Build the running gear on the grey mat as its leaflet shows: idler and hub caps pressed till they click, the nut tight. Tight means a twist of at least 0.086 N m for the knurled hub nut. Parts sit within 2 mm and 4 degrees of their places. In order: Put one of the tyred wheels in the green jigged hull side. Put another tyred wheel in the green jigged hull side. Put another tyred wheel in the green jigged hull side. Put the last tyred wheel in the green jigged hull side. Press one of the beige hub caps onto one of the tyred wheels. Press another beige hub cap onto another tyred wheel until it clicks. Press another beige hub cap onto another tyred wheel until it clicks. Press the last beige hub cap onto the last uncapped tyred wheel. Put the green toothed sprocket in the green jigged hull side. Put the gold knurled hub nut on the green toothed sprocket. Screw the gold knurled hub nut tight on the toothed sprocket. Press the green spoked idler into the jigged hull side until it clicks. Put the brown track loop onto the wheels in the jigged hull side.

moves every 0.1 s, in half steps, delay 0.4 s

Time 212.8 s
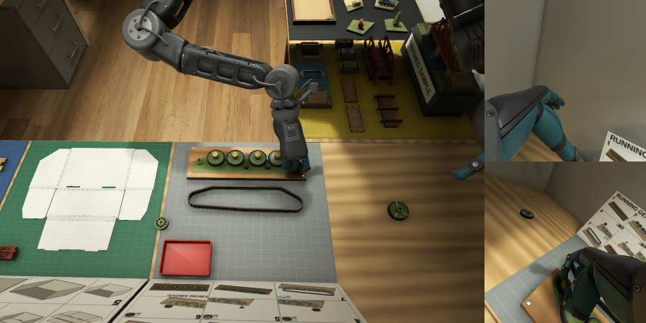C559 R525677358500600500522500403002t510534607i525558608m507545570r489542562e436625419 L579593293447563442436515575096t515512623i521394624m504394625r487393622e629622401

Rt503500499i499501500
Rt501499499i499503500
Rt501498499i499505500
Rt499498499i500504499
Rt495499500i505502500
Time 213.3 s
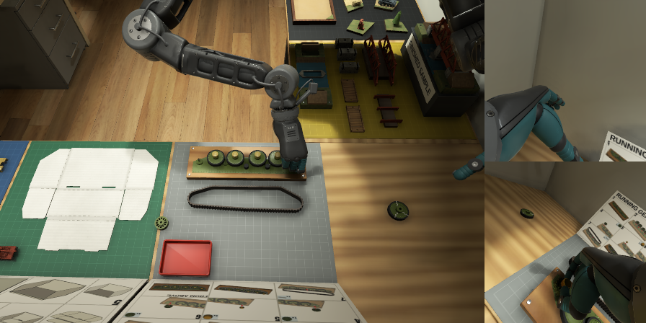C559 R525678358500600500522500403004t518533607i519559608m507545570r489542562e435625419 L578593293447563442436515575096t515512623i521394624m504394625r487393622e629622401

Rt490501500i509498500
Rt489502500i511496500
Rt492503500i506495500
Rt499505499i501494499
Rt505508499i496492498
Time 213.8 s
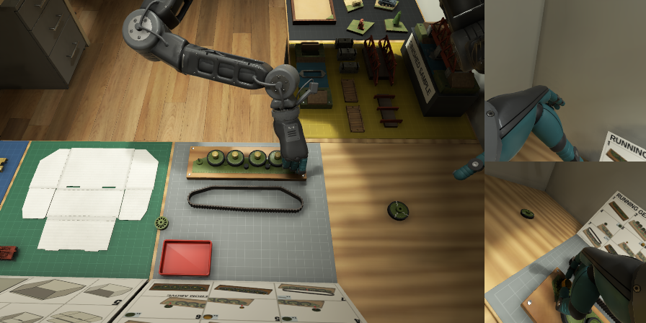C559 R525677358500600500522500403009t517530606i519565607m507545570r489542562e436625419 L579593293447563442436515575096t515512623i521394624m504394625r487393622e629622401

Rt507509498i495491497
Rt507506498
Ri496495497
Rt506505497i495496497
Rt506506497
